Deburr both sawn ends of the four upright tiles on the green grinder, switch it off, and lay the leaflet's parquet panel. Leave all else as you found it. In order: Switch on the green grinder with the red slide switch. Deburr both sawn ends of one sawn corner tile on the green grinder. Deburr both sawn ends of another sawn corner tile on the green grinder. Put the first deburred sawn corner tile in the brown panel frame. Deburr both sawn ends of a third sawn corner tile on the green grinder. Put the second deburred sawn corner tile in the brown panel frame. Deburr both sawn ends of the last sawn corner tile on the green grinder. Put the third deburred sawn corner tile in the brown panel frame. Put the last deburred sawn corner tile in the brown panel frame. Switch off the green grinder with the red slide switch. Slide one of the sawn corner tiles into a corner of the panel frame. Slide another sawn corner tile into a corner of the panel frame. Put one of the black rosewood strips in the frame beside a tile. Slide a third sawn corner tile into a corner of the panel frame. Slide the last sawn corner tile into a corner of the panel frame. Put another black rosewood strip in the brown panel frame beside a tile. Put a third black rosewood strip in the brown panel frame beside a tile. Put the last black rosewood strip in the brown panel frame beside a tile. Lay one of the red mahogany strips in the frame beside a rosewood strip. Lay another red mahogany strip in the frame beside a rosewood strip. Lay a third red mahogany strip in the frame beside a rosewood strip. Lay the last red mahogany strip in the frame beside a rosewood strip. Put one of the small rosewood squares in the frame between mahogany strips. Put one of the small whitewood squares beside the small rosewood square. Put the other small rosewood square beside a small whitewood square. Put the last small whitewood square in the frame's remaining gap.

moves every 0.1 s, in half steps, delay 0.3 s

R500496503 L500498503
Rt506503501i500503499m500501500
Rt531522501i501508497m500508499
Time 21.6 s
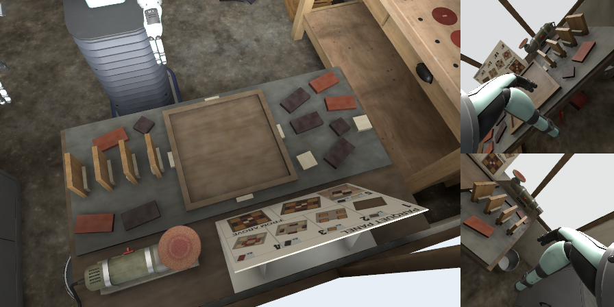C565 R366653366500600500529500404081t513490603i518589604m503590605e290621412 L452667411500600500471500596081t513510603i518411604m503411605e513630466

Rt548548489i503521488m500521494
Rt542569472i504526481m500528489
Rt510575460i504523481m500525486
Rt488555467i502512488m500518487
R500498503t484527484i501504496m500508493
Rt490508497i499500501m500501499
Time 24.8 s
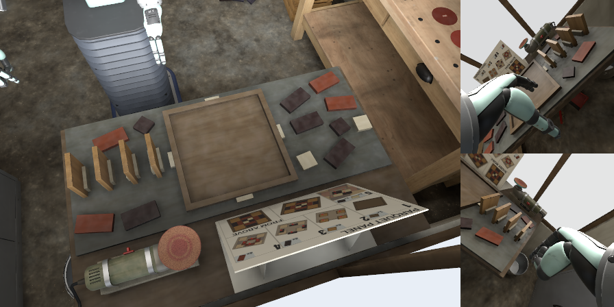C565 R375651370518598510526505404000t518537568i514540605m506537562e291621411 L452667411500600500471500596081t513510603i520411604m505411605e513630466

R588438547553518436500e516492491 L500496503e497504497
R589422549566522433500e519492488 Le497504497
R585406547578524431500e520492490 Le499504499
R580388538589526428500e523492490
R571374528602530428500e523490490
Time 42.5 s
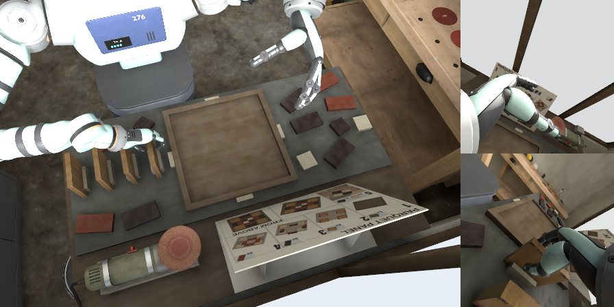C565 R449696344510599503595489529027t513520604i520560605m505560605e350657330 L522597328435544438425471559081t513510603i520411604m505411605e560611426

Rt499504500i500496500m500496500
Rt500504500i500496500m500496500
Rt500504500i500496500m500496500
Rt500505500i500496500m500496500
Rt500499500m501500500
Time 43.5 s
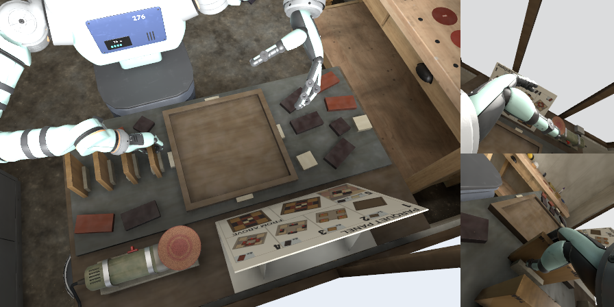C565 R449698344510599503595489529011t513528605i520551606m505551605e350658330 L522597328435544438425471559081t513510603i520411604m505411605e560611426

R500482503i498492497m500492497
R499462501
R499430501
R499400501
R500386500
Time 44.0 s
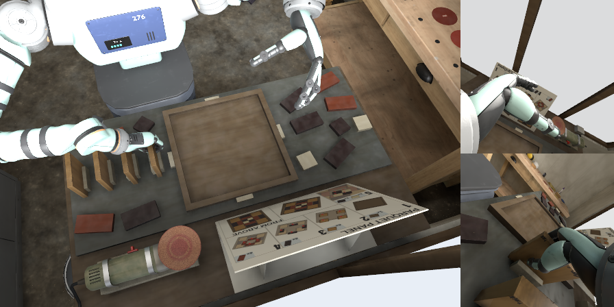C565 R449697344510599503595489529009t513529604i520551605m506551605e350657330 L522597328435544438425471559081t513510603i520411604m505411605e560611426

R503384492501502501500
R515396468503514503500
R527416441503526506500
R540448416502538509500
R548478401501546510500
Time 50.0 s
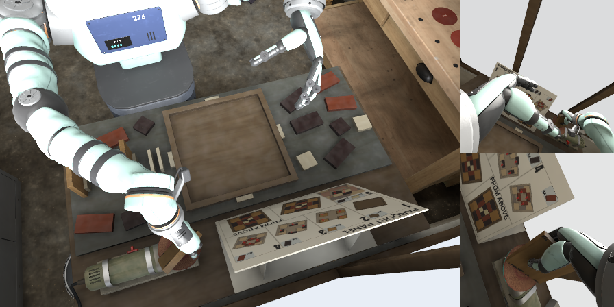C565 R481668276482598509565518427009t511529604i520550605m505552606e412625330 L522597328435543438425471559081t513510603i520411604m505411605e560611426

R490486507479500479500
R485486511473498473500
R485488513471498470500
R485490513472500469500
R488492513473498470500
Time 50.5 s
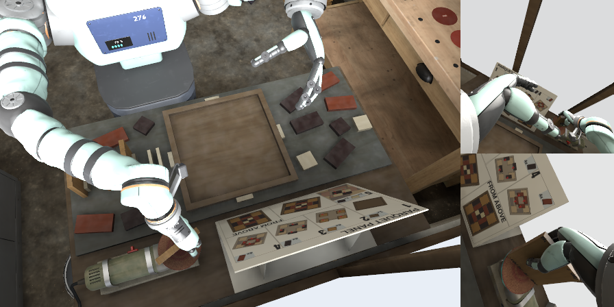C565 R481666276490599500566507426009t514529604i521550605m506550605e402624327 L523597328434543438425471559081t513510603i520411604m505411605e560611426

R491494511477498475500
R492496509484498482500
R494496505492500491500t500515495i498493498m499493497
hold
hold
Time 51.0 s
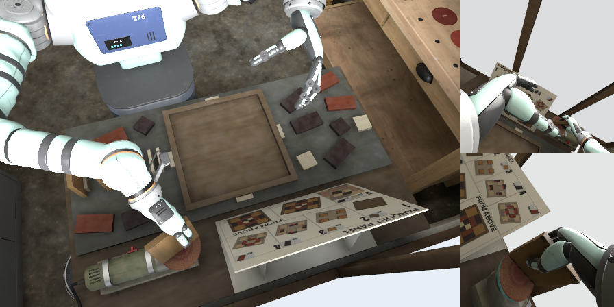C565 R479664278517595474564470429009t515528604i521550605m506549604e383626323 L522597328434543438425471559081t513510603i520411604m505411605e560611426

hold
hold
hold
R497498500
hold
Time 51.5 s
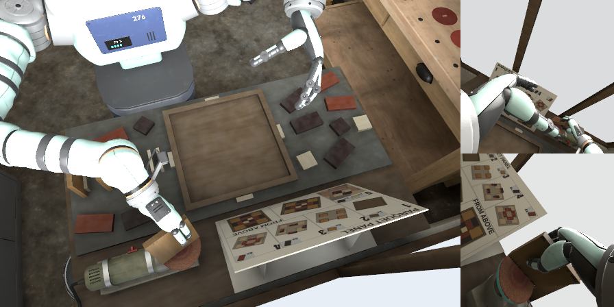C565 R479664278521594471563465431009t514528604i520551605m505550605e381627322 L522597328434543438425471559081t513510603i520411604m505411605e560611426

hold
hold
hold
Rt499515495m500494497
hold
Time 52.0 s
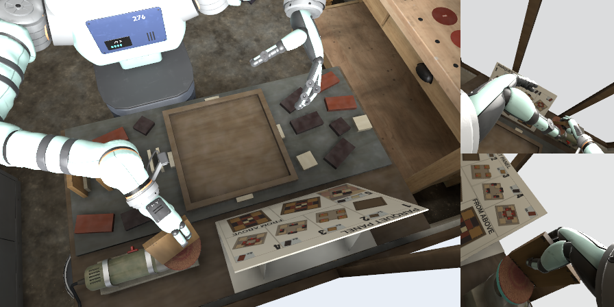C565 R479664278521594471563465431009t514528604i520551605m505550605e381627322 L522597328435543438425471559081t513510603i520411604m505411605e560611426

R496498501
R496502498504498502500
R497502497507498502500
R497502497506500500500
R499502499504500499500
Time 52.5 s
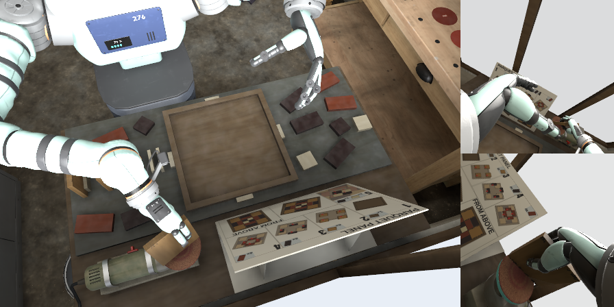C565 R478665278521594471563465431009t513528604i520550605m506550605e381627322 L522597328435543438425471559081t513510603i520411604m505411605e560611426

R497502500
R497500500
R499500501
R499502501
R499502501
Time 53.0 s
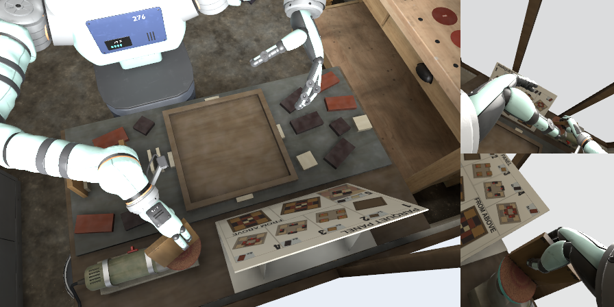C565 R479666277520595476564469429009t513528604i520550605m506550605e382628322 L522597328434543438425471559081t513510603i520411604m505411605e560611426

R499500501
R499500501
R499502501
Rt504515495i499495498m499491496
hold
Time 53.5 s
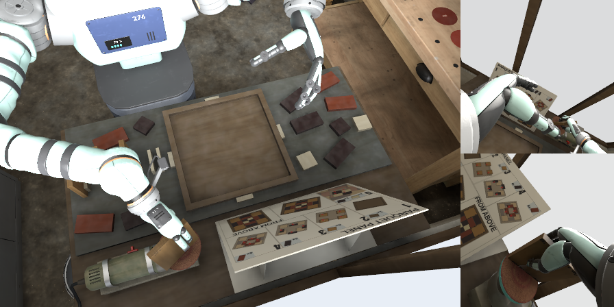C565 R479667277520595476564469429009t511529604i520549605m506551605e382629322 L522597328435543438425471559081t513510603i520411604m505411605e560611426

Rt507515495i500497498m499490495
R497502500
hold
hold
R499498501i499495499m499492498
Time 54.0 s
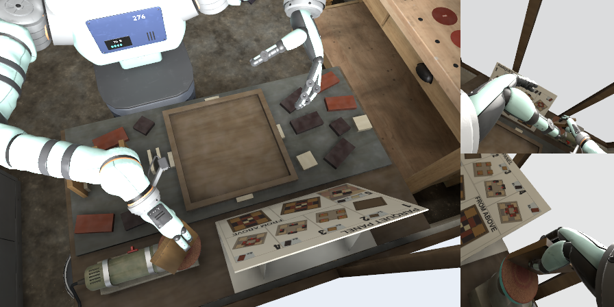C565 R479668277520595476564468430009t509529604i520549604m506552605e383629322 L522597328435543438425471559081t513510603i520411604m505411605e560611426

R499500501
hold
R496496501
R497482500
R499472499
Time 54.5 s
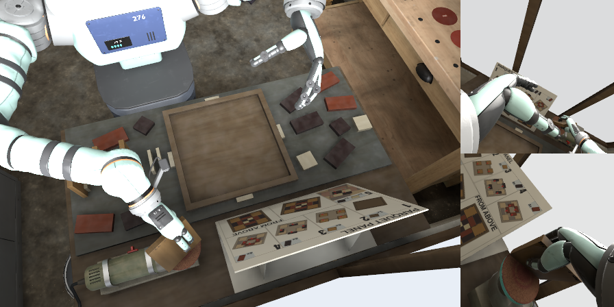C565 R479669277520595476564469430009t514529604i520550605m506551605e383629322 L522597328434543438425471559081t513510603i520411604m505411605e560611426

R500472500
R499478501t499515495
R497486503
hold
hold
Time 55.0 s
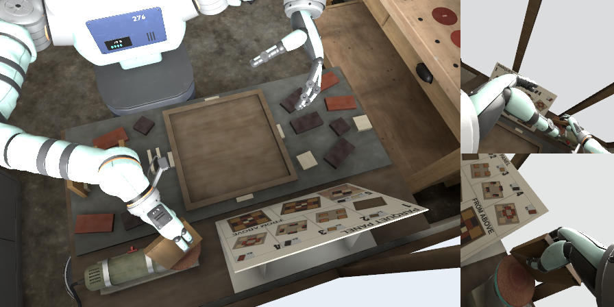C565 R480665276520595476564469429009t515529604i520551605m505550605e383627323 L522597328434544438425471559081t513510603i520411604m505411605e560611426

hold
hold
hold
hold
R497486503
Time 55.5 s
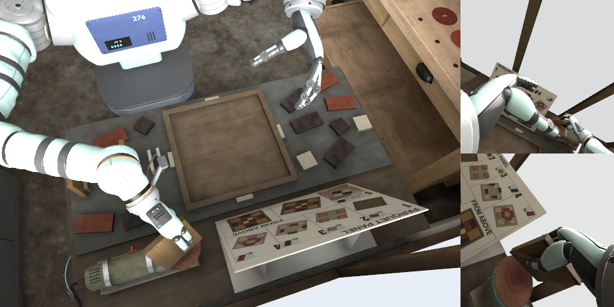C565 R479663276520595476564469429009t515529604i520550605m505550605e383627323 L522597328435543438425471559081t513510603i520411604m505411605e560611426

R497472503
R500452506503500497500
R504436510509500495500
R506428516524500484500t498515495m499492496
R507430520540500472500 Lt500498501i500505501m500503500
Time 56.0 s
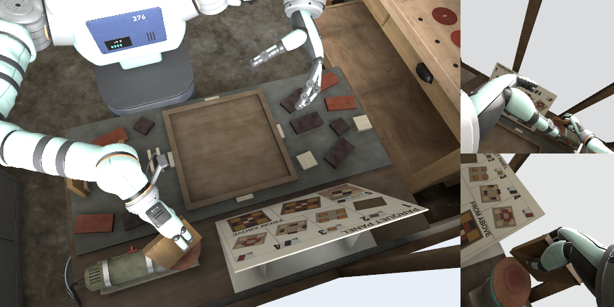C565 R480660276521595476563469429009t514529604i520550605m505550605e383624323 L522597328434543438425471559081t513510603i520411604m505411605e560611426

R510432523552500465500 L496498501t500492501i500511501m500508500
R511434525559500458500 L493498498t500488501i500514501m500512500
R511436525560500457500 L492500497t500489501i500512500m500512500
R511438528563502457500 L490502495t500491500i500511500m500512500
R513440529563502457500 L486504494t500495499i500510500m500512500
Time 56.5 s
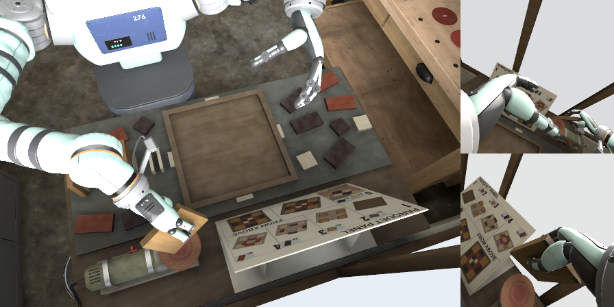C565 R483642282542591508558481421009t513529604i520550605m505550605e383621323 L522597328435543438425471559077t513507604i520420606m505416605e560611426

R514440531562500455500 L485504492t500497498i500504500m500507500
R514442531562500455500 L484504491t500492499i500503500m500505500
R514442531563500457500 L482506489t500497500i500503500
R515444532563500457500 L482506489t501484499i499510499m500509498
R518444535560500457500e506534497 L482506492t500497500i500501500m500502500
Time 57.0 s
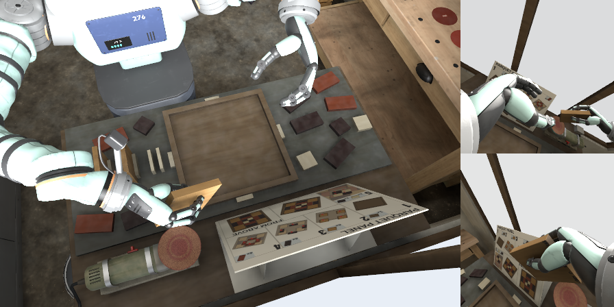C565 R489624291572548551554508416009t513529604i520550605m504551605e383627323 L520599326435544438425471559049t513494605i520434606m505432605e560612423

R517448534558500459500e507534499 L481506490t500491499i500503499m500504499
R513456529550500466500e510530499 L482506489t499502500i501496500m500497501
R507470520532500476500 L482506489
R504484513518500487500 L482508489
R501490507 L484506491
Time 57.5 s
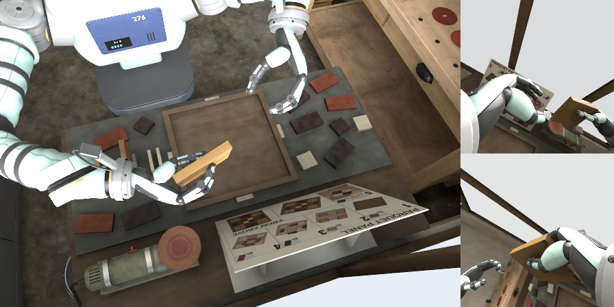C565 R494609299579490561561530426009t512529604i520550605m504551605e383634322 L516601323435544438425471559033t513484604i520439605m505438605e560612419

R498496504501500499500 L486504491
L488502492
L488502495
hold
L494498500
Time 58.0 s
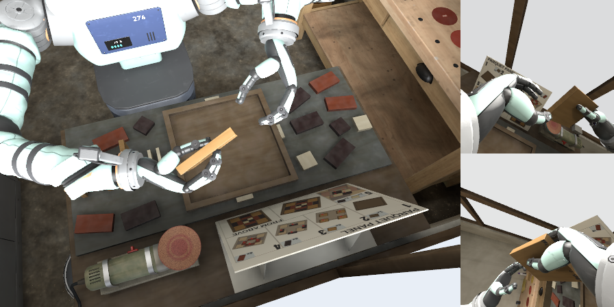C565 R495604301577471557564534432009t512529604i520550605m504551605e384637322 L512604319434544438425471559037t512485604i520436605m505436605e559613415

R497496503
hold
hold
hold
hold
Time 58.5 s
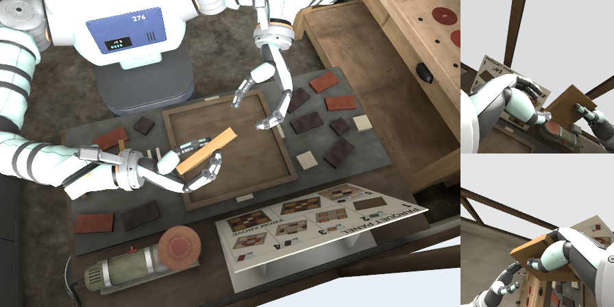C565 R495604301577471557564534432009t512529604i520550605m504551605e384637322 L511604318435544438425471559037t512485604i520436605m505436605e558613414

hold
R498494504
hold
hold
hold
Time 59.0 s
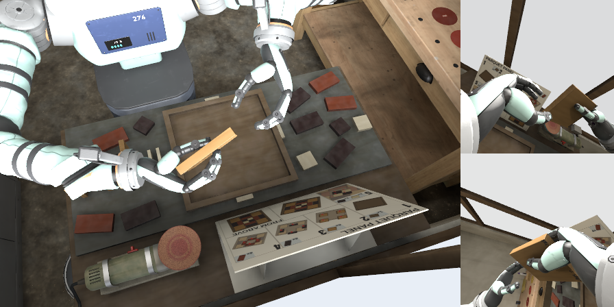C565 R495604301577471557564534432009t512529604i520550605m504551605e384636322 L511604318435544438425471559037t512485604i520436605m505436605e558613414

hold
hold
hold
hold
L492502497497504503500
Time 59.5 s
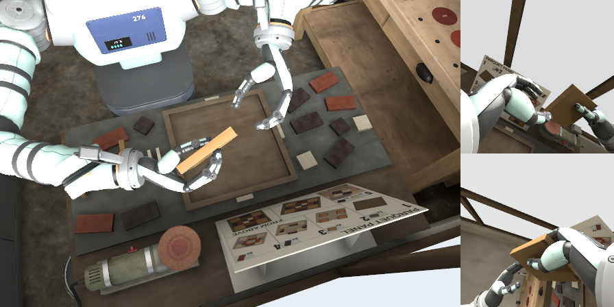C565 R495604301577471557564534432009t512529604i520550605m504551605e384636322 L511604318435543438425471559037t512485604i520436605m505436605e558613414

L488508489493508504500
R497498503 L479516479491510505500
L466522471490512507500
L455522468493508504500
L451520469t500497500i500503500m500503500
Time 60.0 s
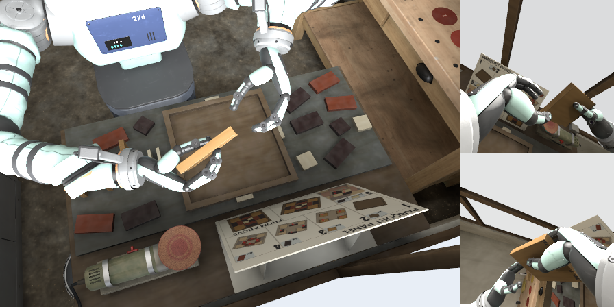C565 R495604301577471557564534432009t512529604i520550605m504551605e384636322 L510605317432541439427471562037t512485604i520436605m505435605e559615413

L452516473t500495500i500505500m500505500
L459514478500500500500t500495500m500505500
L471508486t500496500i500505500m500505500
L485502495t500496500i500505500m500505500
L493498501i500505500m500505500
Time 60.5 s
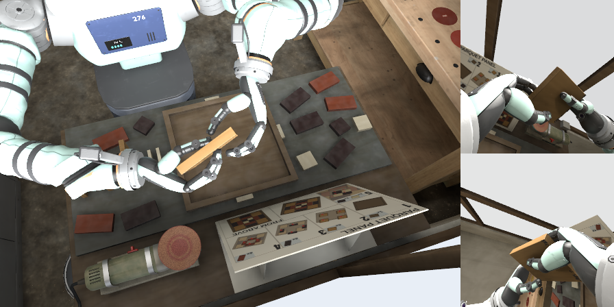C565 R495604301577471557564534432009t512529604i520550605m504551605e384636322 L499612308428536441432472567033t513483604i520438605m505438605e556619403

Lt500496500i500505500m500505500
R497496503 Lt500496500i500505500m500505500
Lt500496500i500505500m500505500
Lt500496500i500505500m500505500
Lt500496500i499500500m500506500
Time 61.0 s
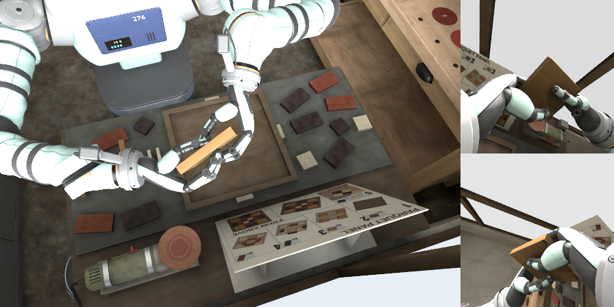C565 R495604301577471557564534432009t512529604i520550605m504551605e384636322 L495613306427536441432472567019t513478604i520446605m505446605e554620400

Lt500499500i499501500m500501500
Lt500494498i499504499m500503498
Lt501488496i499508497m500506496
Ri499493498 Lt501484495i499509497m499508496
Lt501485495
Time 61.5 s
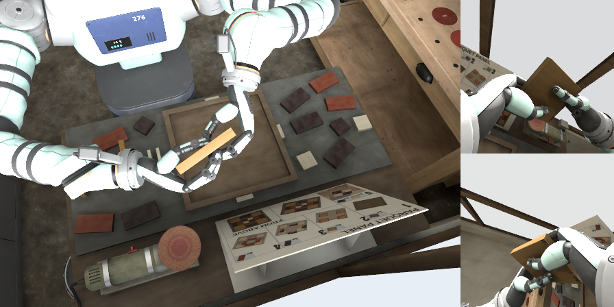C565 R495604301577471557564534432009t513529604i520550605m504550605e384636322 L495613306427536441432472567012t513474605i520449606m505450606e554620400

Lt501485495i498509497m499508496
Rt500511496i499495498m500494497
Rt500504499i500498499m500498499
Rt500499500i500501500m500501500
Rt500499500i500502500m500502500
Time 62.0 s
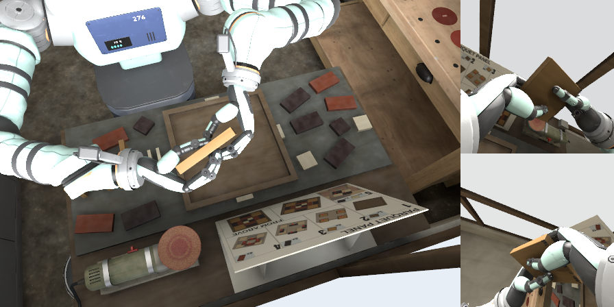C565 R495604301577471557564534432009t513529605i520550605m504550605e384636322 L495613306427536441432472567009t513473604i520451605m505451605e554620400

Rt500499500i500502500m500502500
Rt500498500i500503500m500502500
Rt500494500i500505500m500505500
Rt500489500i500511500m500511500
hold
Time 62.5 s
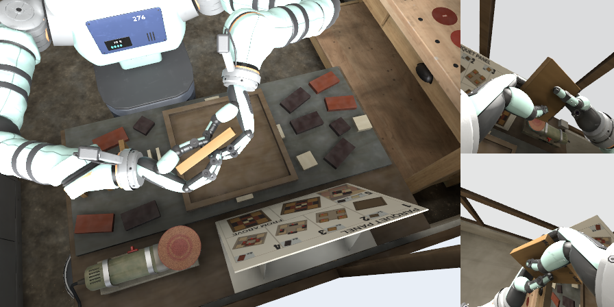C565 R495604301577471557564534432014t513526605i520552605m504553605e384636322 L495613306427536441432472567009t512473604i520451605m505451605e554620400

Rm501506500
hold
hold
hold
hold
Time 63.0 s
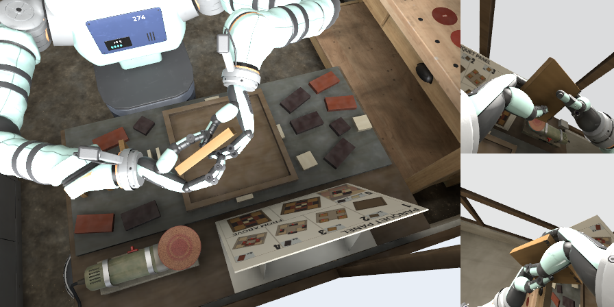C565 R495604301577471557564534432035t512516605i521564605m505563605e384636322 L495613306427536441432472567009t512473604i519451605m505451605e554620400

R492498500
R474506486
R452514470
R433522455
R424524448
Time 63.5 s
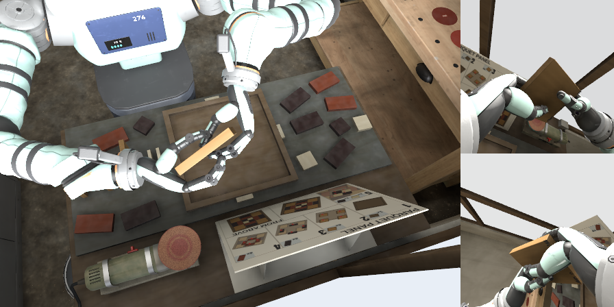C565 R494604300577471557564534432036t512515605i521564605m505563605e383637322 L495613306427536441432472567009t512473604i519451605m505451605e554620400

R434520457e481536503
R454514469
R477506486
L500496503
R498498504
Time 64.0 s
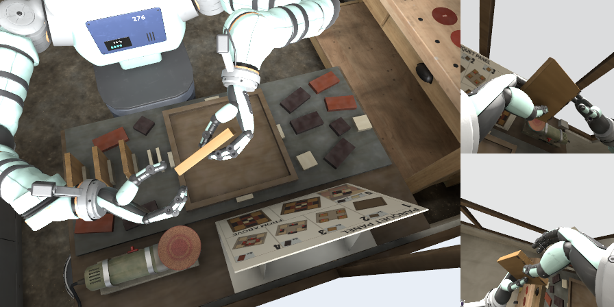C565 R478611288577471557564535432036t512515605i521564605m505564605e375646322 L495613305427536441432472567009t512473604i519451605m505451605e554620400

hold
hold
R497500508493500501500
R490514528471498507500
R479538554441492515500e466502504
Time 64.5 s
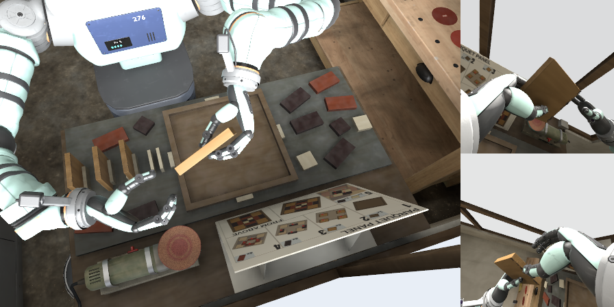C565 R476612287577471557564534432036t512515605i521564605m505564605e375646323 L495613306427536441432472567009t512473604i519451605m505451605e554620400

R467566580414484524500e444500507
R452598599391472531500e430500512
R434628612375460534500e420500518
R417644617371446535500e415494525
R402648615375434537500e418490531 Lt501485494i499508497m500507497
